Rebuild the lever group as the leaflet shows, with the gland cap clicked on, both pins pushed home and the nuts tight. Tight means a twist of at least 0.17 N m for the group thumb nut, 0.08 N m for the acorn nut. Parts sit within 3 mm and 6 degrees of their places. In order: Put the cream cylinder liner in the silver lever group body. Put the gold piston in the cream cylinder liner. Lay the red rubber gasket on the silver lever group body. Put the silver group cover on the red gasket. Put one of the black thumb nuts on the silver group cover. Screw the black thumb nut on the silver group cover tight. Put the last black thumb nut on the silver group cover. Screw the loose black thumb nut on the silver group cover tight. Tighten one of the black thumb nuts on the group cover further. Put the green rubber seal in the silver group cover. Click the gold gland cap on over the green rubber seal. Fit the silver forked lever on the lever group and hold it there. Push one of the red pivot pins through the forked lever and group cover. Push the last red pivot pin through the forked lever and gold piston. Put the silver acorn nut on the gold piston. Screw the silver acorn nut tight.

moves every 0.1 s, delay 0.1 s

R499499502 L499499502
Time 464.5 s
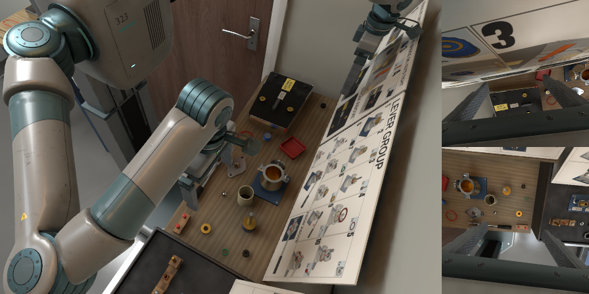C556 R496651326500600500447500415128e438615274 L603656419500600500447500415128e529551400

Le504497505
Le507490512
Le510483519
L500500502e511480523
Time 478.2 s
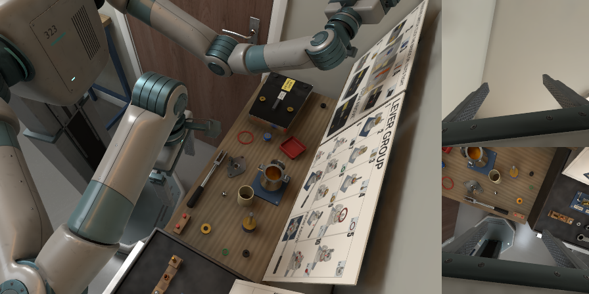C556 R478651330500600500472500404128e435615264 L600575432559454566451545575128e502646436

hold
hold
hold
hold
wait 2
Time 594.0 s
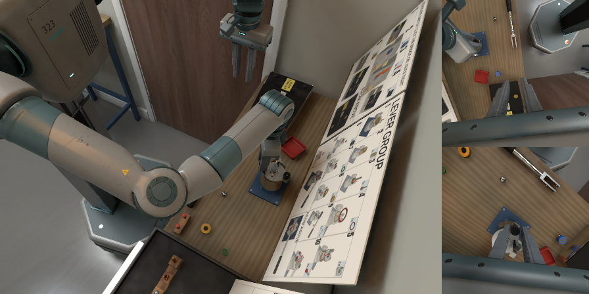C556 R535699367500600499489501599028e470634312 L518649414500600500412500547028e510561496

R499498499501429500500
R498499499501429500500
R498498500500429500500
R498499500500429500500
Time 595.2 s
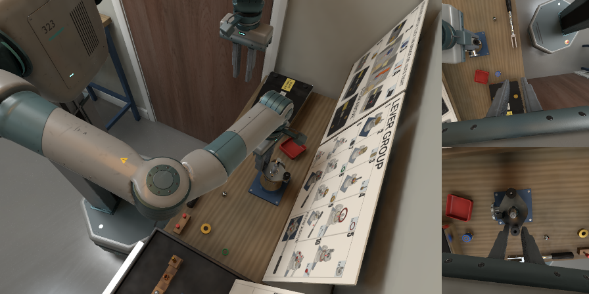C556 R535699367500600500441500420028e473622309 L517649414500600500412500548028e510561496

R499499499500428500500
R499499499500428500500
R498499499500440500500
R499499500500462500500
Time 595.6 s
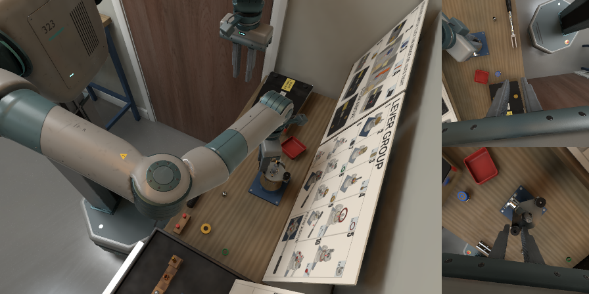C556 R535698367500600500516500401028e473619309 L517649414500600500412500548028e510561496

hold
hold
hold
hold
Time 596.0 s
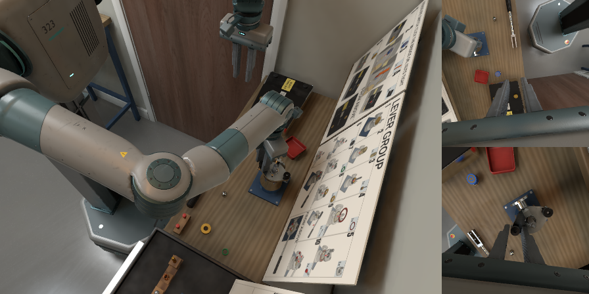C556 R535699367500600500539500408028e474618309 L517649414500600500412500548028e510561496

R498498500500500500491
hold
R499498499500500500491
hold
hold
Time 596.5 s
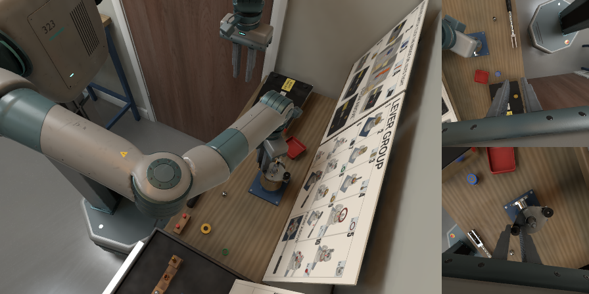C556 R535699367500600500539500408021e474618309 L518649414500600500412500548028e510561496

hold
hold
R499499499500523500500
R499498499500546500500
R499498499500565500500
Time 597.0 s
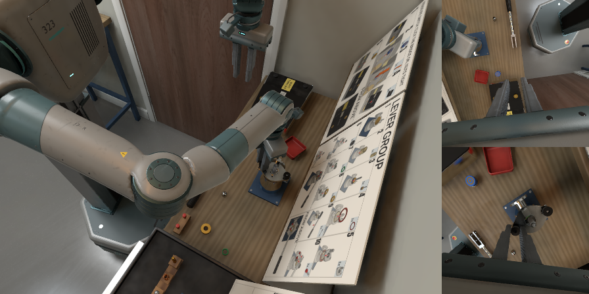C556 R535699367500600500529500404021e473618309 L517649414500600500412500548028e510561496

R499498499500571500500e498512503
R499498499500573500500
R499498499500574500500
R499498499500574500500
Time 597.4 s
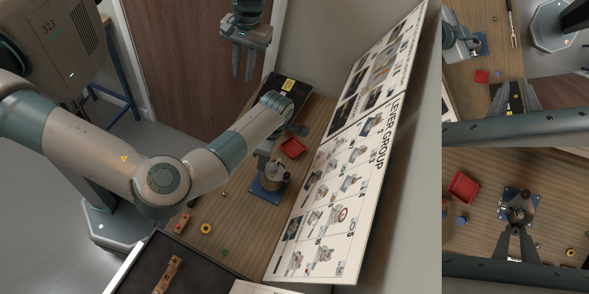C556 R535699367500600500453500412021e473621309 L518649414500600500412500547028e510561496

R499498499500574500500
R499498499500574500500
R499498499500574500500
R499498499500574499500
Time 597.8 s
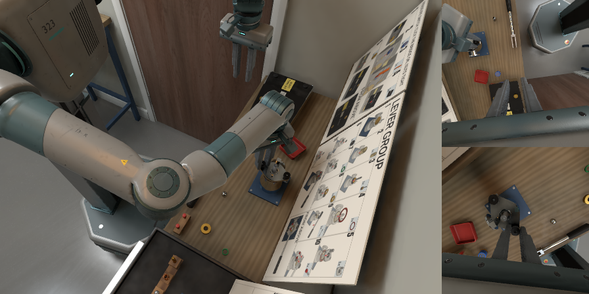C556 R535699367499600500403499475021e472624310 L518649414500600500412500547028e510561496

R499498499500574499500
R499498499500574500500
R499498499500574500500
R499498499500574500500e497516506
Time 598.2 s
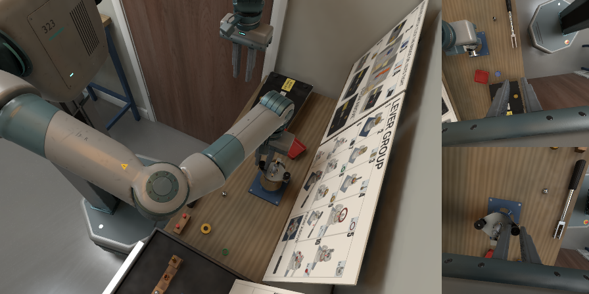C556 R535699367500600500416500555021e471628310 L518649414500600500412500548028e510561496

R499498499500574500500
R499498499500574500500
R499498499500574500500
R499498499500574500500
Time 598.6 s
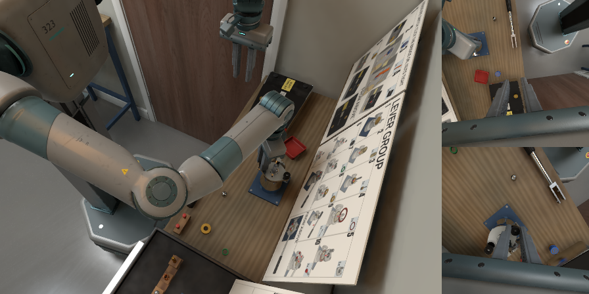C556 R535699367500600500494500600021e470634312 L518649414500600500412500548028e510561496

R499498499500574500500
R499498499500574500500
R499498499500574500500
R499498499500574500500e497518513
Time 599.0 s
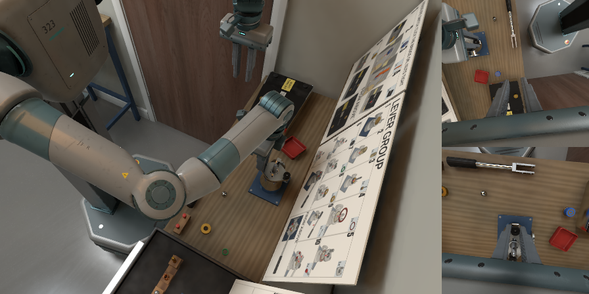C556 R535699367500600500562500579021e469637313 L518649414500600500412500548028e510561496

R499498499500574500500
R499498499500574500500
R499498499500574500500
R499498499500574500500
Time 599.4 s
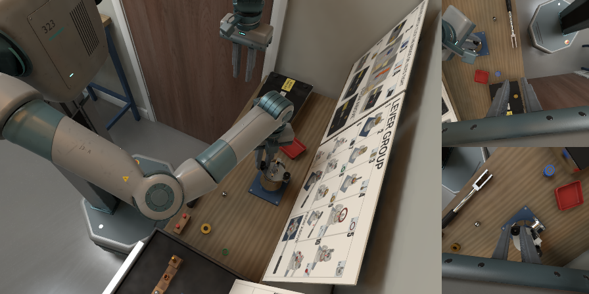C556 R535699367500600501600500508021e467644316 L518649414500600500412500547028e510561496

R499497499500570500500
R499497499500551500500
hold
hold
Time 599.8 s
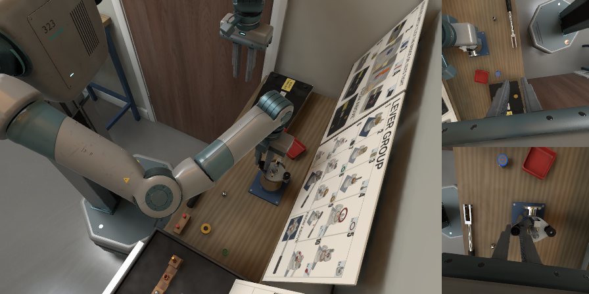C556 R535699367500600500581500441021e465649320 L518649414500600500412500547028e510561496

hold
hold
hold
R499497499500500500514
R499497499500500500507
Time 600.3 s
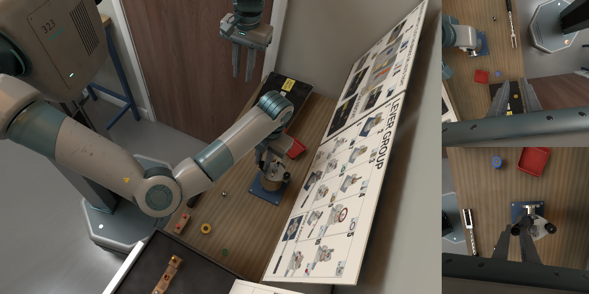C556 R535699367500600500577500437021e465650321 L518649414500600500412500548028e510561496

hold
R498500500
R498500501500487500500
R498500500500465500500
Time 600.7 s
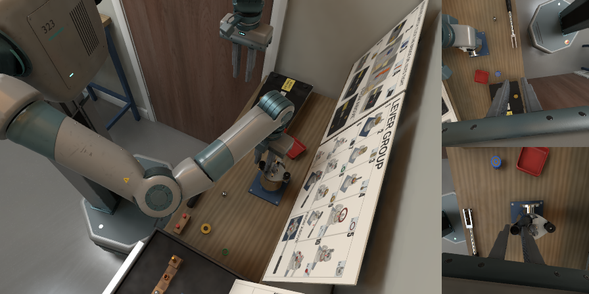C556 R535698367500600500577500436028e465649321 L517649413500600500412500548028e510561496

R499499500500444500500
R499499499500432500500
R498499499500427500500e506483490
R498499499500426500500
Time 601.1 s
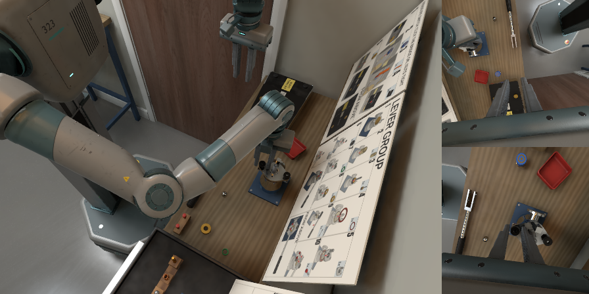C556 R535699367500600500598500481028e466645318 L517649414500600500412500548028e510561496

R498499500500426500500
R499499500500426500500
R499499500500426500500
R499499500501426500500
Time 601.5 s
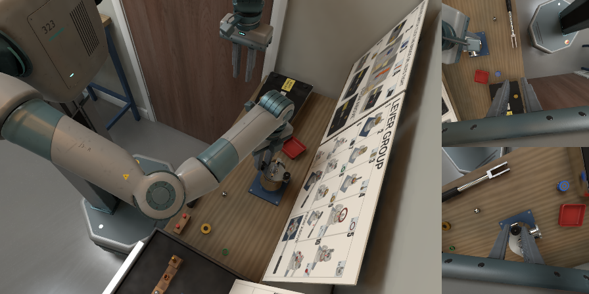C556 R535699367500600499581501559028e468640315 L517649414500600500412500548028e510561496

R499499500501426500500
R498499499501426500500
R499498499501426500500
R498499499500426500500
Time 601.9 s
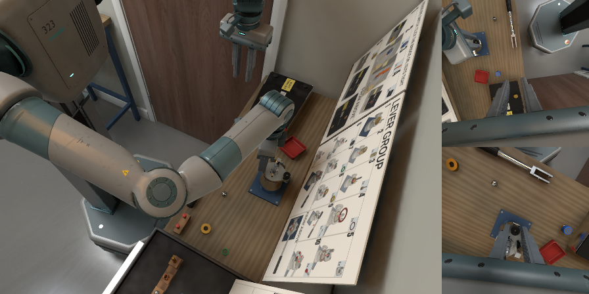C556 R535699367500600500511500599028e470634312 L517649414500600500412500548028e510561496

R499498500500426500500
R498499500500426500500
R499498500501426500500
R498499500501426500500e503491499
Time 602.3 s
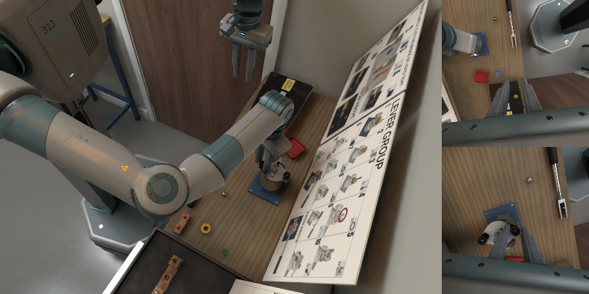C556 R535699367500600499434500575028e471629311 L517649414500600500412500548028e510561496

R499499499500426500500
R498499500500426500500
R499499500500426500500
R499499500500426500500
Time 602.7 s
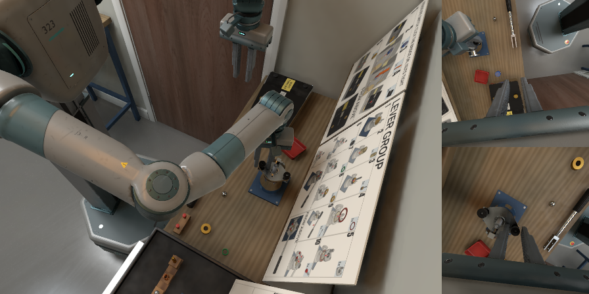C556 R535699367500600500400500502028e472625310 L517649414500600500412500548028e510561496

R499499499500426500500
R498499499500426500500
R499498499500426500500
R499498500500426500500
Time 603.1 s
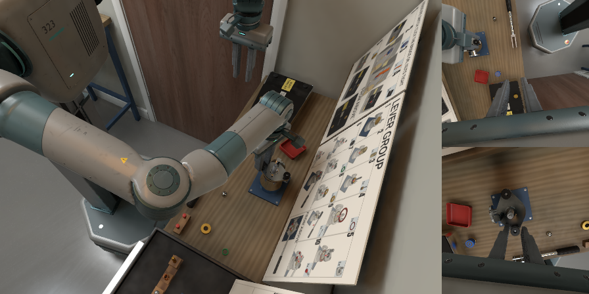C556 R535699367500600500431500427028e473622309 L517649414500600500412500548028e510561496

R499499500500426500500
R498499500500426500500
R499499500500439500500
R498499499500461500500
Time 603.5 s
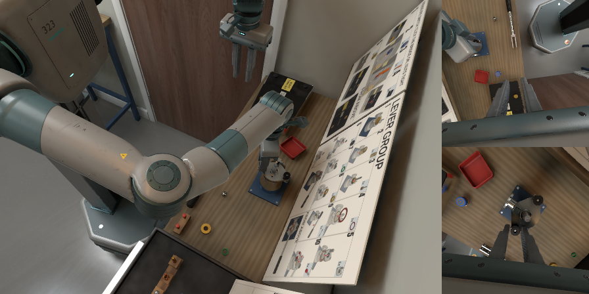C556 R535699367500600500507500400028e473618309 L517649414500600500412500548028e510561496

R498499500500481500500
R499499500500494500500
hold
hold
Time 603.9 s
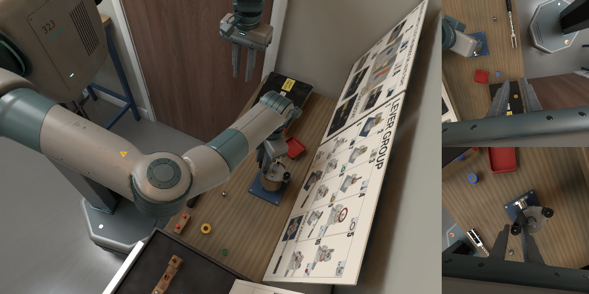C556 R535699367500600500541500409028e474617309 L517649414500600500412500548028e510561496

R498499500500500500491
hold
hold
R499499499500500500491
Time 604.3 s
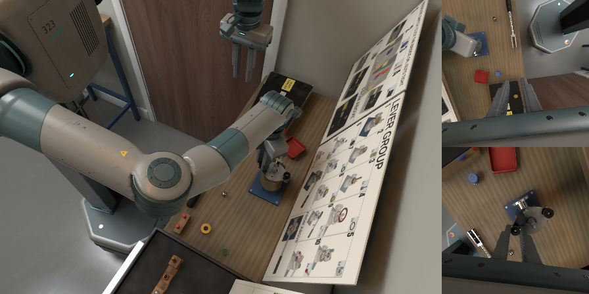C556 R535699367500600500541500409021e474617309 L518649414500600500412500548028e510561496

hold
hold
hold
hold
R499499499500523500500
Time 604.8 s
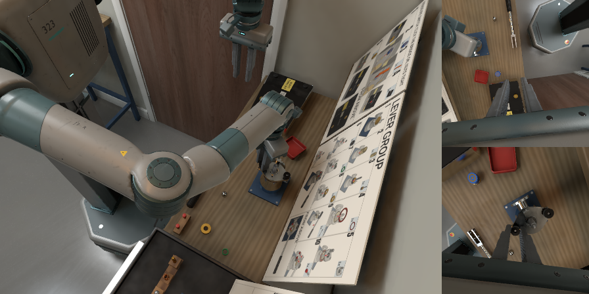C556 R535699367500600500541500409021e474617309 L517649414500600500412500548028e510561496

R499499499500546500500
R499499499500565500500e498511502
R499499499500572500500
R499499499500574500500
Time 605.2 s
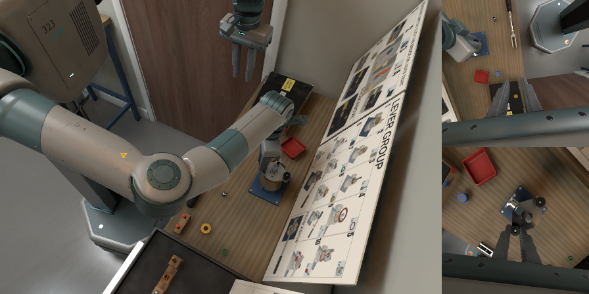C556 R535699367500600500494500400021e473619309 L517649414500600500412500548028e510561496

R499499499500574500500
R499498499500574500500
R499498499500574500500
R499498499500574500500
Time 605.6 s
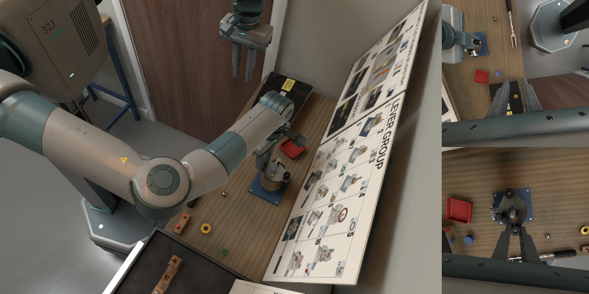C556 R535699367500600500422500437021e473622309 L517649414500600500412500548028e510561496

R499498499500574500500
R499498499500574500500
R499498499500574500500e498515506
R499498499500574500500
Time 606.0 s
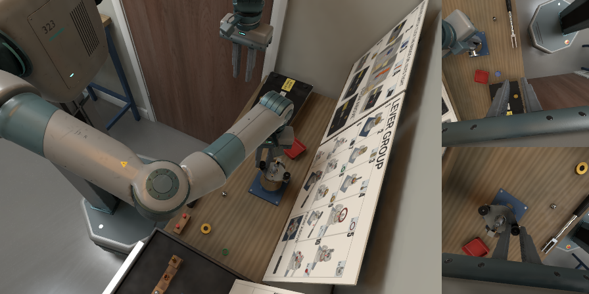C556 R535699367500600500401500515021e472625309 L518649414500600500412500548028e510561496

R499498499500575500500
R499498499500575500500
R499498499500574500500
R499498499500574500500
